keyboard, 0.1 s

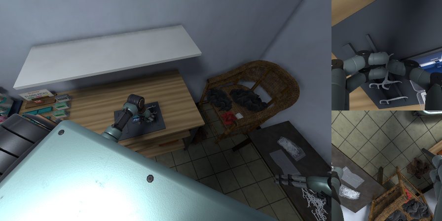R 554 625 7, 0 100 0, -91 0 41, 126, tips 0 -75 146, 12 74 147, -12 74 147. L -124 774 404, 14 99 4, -97 13 21, 0, tips 0 9 130, 12 -6 130, -12 -7 131. Base. Head 24 58. Camera 819, 0 85 53, 100 0 0

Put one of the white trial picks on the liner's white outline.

L> a6 r2 w4 k2 q11 l2
